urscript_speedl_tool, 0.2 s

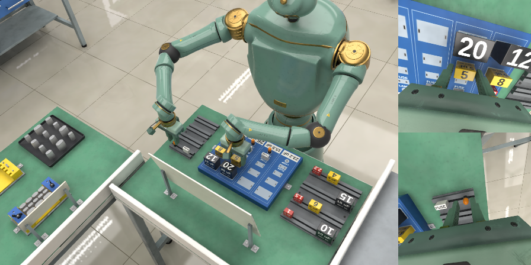R -264 1275 1038, 1 100 0, -79 0 61, 26. L -3 1274 913, 0 100 1, -79 0 62, 52. Base. Camera 1333, -9 76 64, 99 12 0

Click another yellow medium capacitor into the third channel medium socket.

speedl(in_tool([0.000, 0.000, 0.000, 0.00, 0.00, 0.00]), a=5) # right
rq_move(195) # right
speedl(in_tool([0.000, 0.000, 0.000, 0.00, 0.00, 0.00]), a=5) # left
rq_move(124) # left
set_base([0.000, 0.000, 0.00])
